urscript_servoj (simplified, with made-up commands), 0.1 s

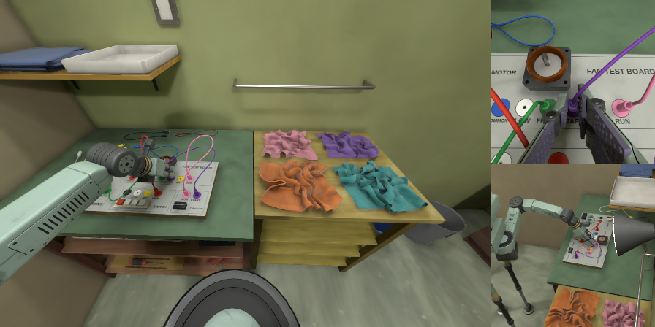R joints -95 99 85 121 89 53 -15, 713 197 66, 59 -15 -79, -23 -97 1, 12. Torso joints 558. Base. Camera 237 -15 513, 72 -13 -69, -18 -98 0
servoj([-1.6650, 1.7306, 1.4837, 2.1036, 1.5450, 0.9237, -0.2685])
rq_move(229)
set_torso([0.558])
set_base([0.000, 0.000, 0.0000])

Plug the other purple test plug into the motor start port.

servoj([-1.6609, 1.7253, 1.4973, 2.1018, 1.5527, 0.9220, -0.2690])
rq_move(240)
set_base([0.000, 0.000, -0.0001])
